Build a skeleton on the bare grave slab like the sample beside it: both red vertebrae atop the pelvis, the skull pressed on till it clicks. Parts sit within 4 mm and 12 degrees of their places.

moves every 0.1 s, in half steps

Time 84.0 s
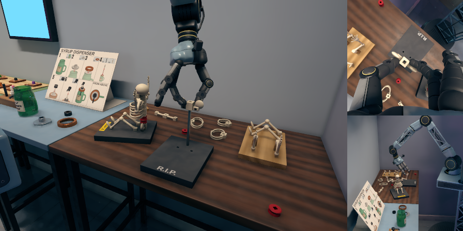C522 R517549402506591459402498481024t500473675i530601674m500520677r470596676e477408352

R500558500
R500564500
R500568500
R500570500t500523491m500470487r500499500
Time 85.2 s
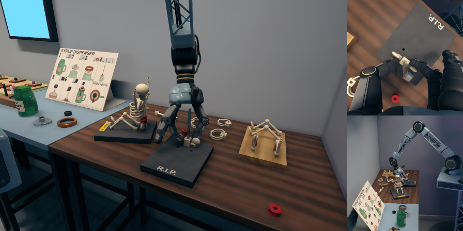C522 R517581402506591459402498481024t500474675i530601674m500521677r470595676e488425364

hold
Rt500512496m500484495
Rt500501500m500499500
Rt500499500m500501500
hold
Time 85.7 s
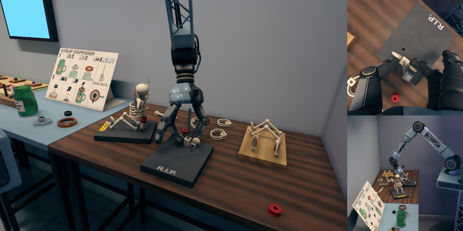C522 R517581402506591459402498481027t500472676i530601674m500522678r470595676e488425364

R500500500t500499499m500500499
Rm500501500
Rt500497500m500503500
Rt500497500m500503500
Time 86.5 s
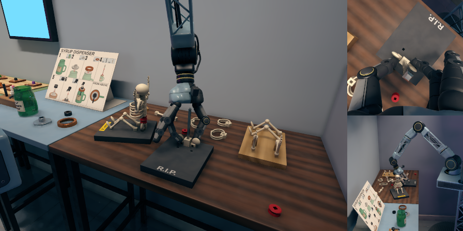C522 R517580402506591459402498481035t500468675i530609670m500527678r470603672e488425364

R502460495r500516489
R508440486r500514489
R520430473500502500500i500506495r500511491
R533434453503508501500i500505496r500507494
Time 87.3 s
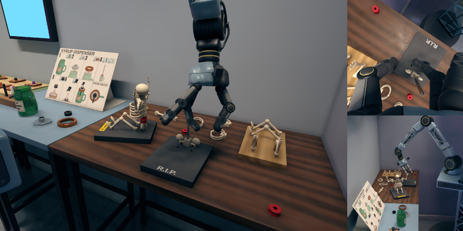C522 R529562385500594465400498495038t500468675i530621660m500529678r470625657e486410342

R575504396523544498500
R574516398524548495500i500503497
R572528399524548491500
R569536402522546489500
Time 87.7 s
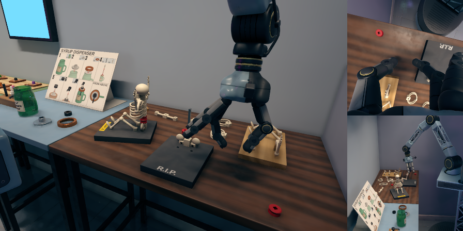C522 R544564364493598483404498529038t500468675i530620661m500529678r470625657e490409324

R566542405520542490500i500503497
R562544411518536491500
R554544423512526491500i500503497
R543540440508518493500i500503497
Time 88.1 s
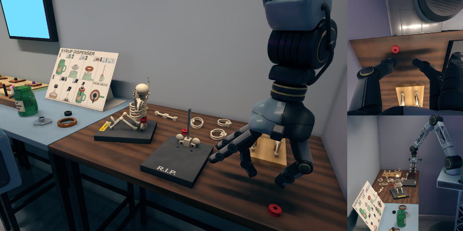C522 R557573345497600498416499555038t500468675i530618663m500529678r470625657e497413310

R528536461504510494500i500503497
R514528480i500503497
R502518495i500504496
R499508503500500500500
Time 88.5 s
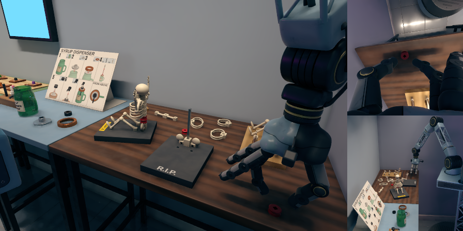C522 R563580338500600500420500560038t500468675i530615665m500529678r470625657e501417307

Ri500506495
hold
hold
Ri500505496
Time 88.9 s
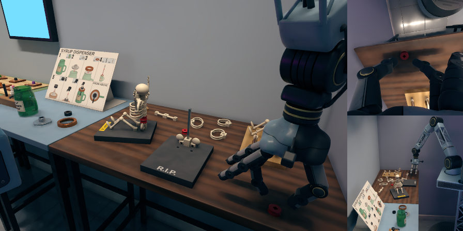C522 R562580338500600500420500560038t500468675i530618663m500529678r470625657e501417307

Ri500505496
Ri500505496
Ri500505496
R501510497t500499501m500501500
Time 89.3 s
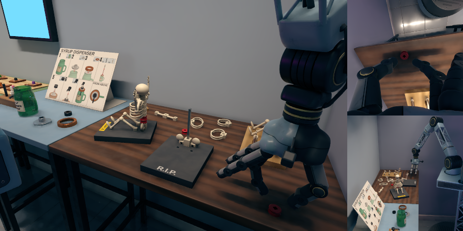C522 R562580338500600500420500560038t500468675i530623659m500529678r470625657e501417307

R501528497499498498500
R501538497499496498500t500499500i500502498
R499534498
R500524500
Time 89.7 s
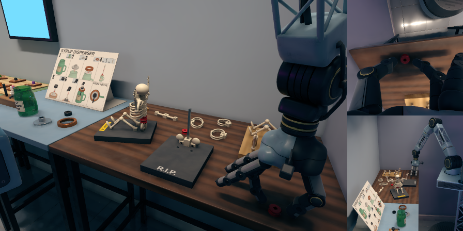C522 R563586338500600500419500559039t500467676i530623659m500530678r470625657e504421308

R500516500
R500512500
hold
hold
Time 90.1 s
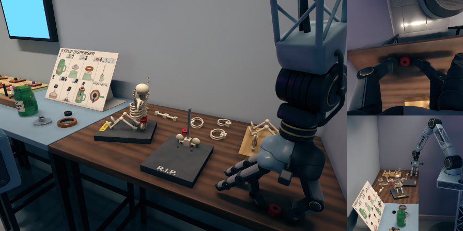C522 R563589338500600500419500559039t500467676i530623659m500530678r470625657e506422309

R500500500
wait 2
Rt500501500i500502498m500498500
Rt500504500m500495500
R500500500
Rt500504500m500495500
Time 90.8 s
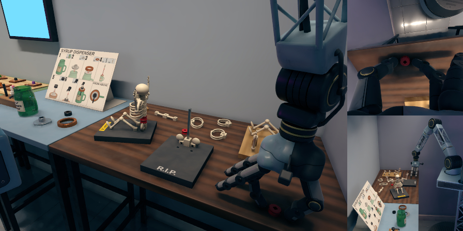C522 R563588338500600500419500559034t500470676i530622659m500527678r470625657e505422309

Rt500504500m500495500
Rt500504500m500495500
Rt500504500m500495500
Rt500504500m500495500
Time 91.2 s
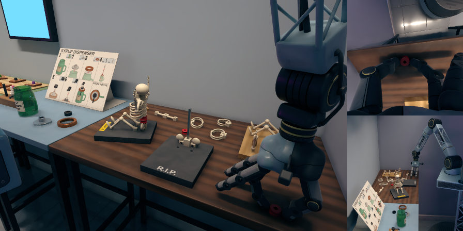C522 R563589338500600500419500559026t500473676i530622659m500523678r470625657e505422309

Rt500504500m500495500
Rt500504499i500502498m500493497r500499501
Rt500512496i500499501m500480492r500495505
Rt500520492i500495504m500469485r500493506
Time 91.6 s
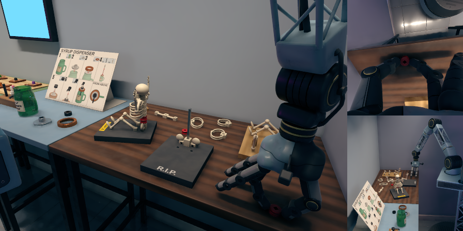C522 R563589337500600500419500559021t500475676i530621660m500520678r470624658e505422309

R500496500t500522491i500492506m500467484r500492506
R498484501t500523491i500491507m500467484r500490507
R497466503500502500500i500492506r500493505
R488440518500506500500t500522491i500492505r500497502
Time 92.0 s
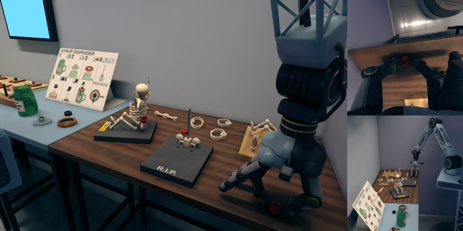C522 R563585338501600500419500559019t500477675i530613667m500519678r470608670e504420308

R475416535500512500500i500494504r500501500
R461408558500518500500i500495503
R450410571500520500500i500494503
R445418579499524503500i500496502r500499500
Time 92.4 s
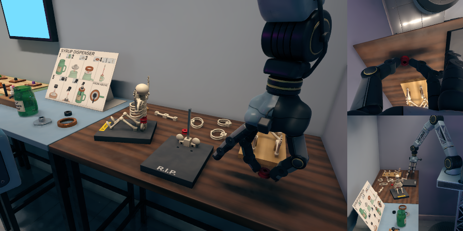C522 R555567349501600500427501568019t500477675i530605672m500519678r470608670e490407313

R442420583499528503500i500496502r500497502
R439426586501530502500i500495502r500496502
R440430588500530500500r500495503
R438440593500530500500i500496502r500497501
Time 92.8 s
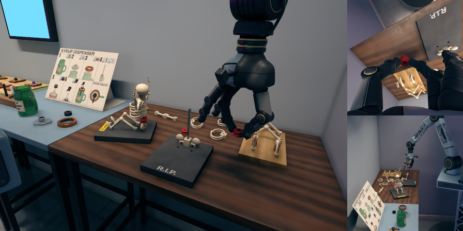C522 R543551366501600500443501582019t500477675i530599675m500519678r470604673e475398322

R435448596501530502500i500496502r500497501
R432458600501526502500
R433466597501524502500r500495502
R439480590501518502500r500495502
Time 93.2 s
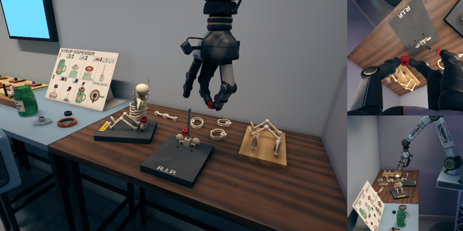C522 R529542387501600499460501592019t500477675i530595676m500519678r470600674e464394331

R449494578501514502500r500495502
R465512552500508500500
R478522532500504500500
R491520514
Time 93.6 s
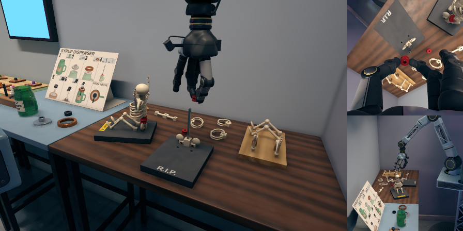C522 R521543399501600498467502594019t500477675i530595676m500519678r470596676e463395338

R498514505
hold
hold
hold
hold
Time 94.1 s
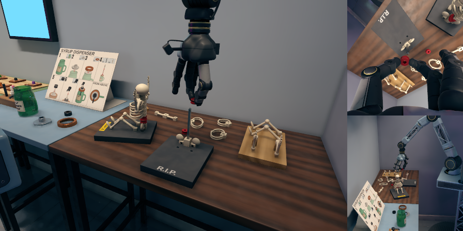C522 R521545400501600499467501594019t500477675i530595676m500519678r470595676e464395338

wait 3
R489506504500504500500
R480510508
R481516507499504498500
R491516504
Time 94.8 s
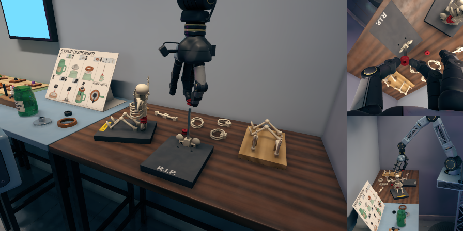C522 R518546401501600499469501595019t500477675i530595676m500519678r470595676e463395340

R497516499
R500514500
R500512500
R500510500
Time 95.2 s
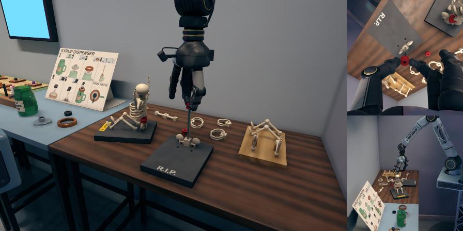C522 R517550401501600499470502595019t500477675i530595676m500519678r470595676e464396341

R500506500
hold
R500500500
hold
R500504500
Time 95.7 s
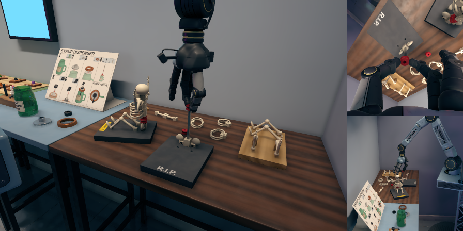C522 R517551401502600499470502595019t500477675i530595676m500519678r470595676e465397342

R500520500
R500540500
R500558500
R498568501
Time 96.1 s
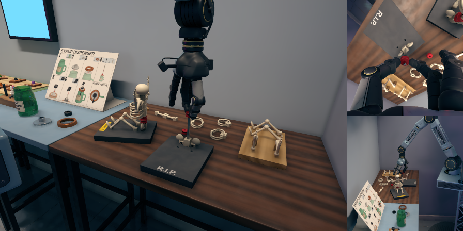C522 R517558401501600498470502595019t500477675i530595676m500519678r470595676e468400345

R497572499
R499568498500500500500
R499556498
R500544500
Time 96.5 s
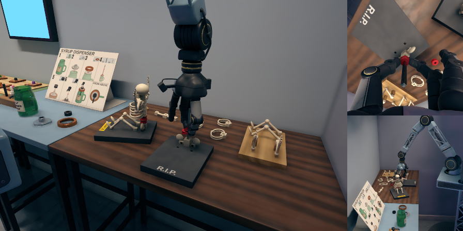C522 R517572401501600498470502595019t500477675i530595676m500519678r470595676e475407351

R498528501
R499516498
hold
R500502500
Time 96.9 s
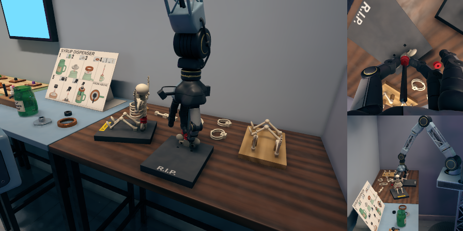C522 R517577401501600498470502595019t500477675i530595676m500519678r470595676e477409353

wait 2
Rt500517493m500475489
Rt500506498m500491497
R500500500t500499500m500500501
Rm500501500
Rt500499500
Rm500500499
Rt500497500m500502500
Rt500495500i500510495m500506500r500510495
Rt500494500i500517491m500507500r500519489
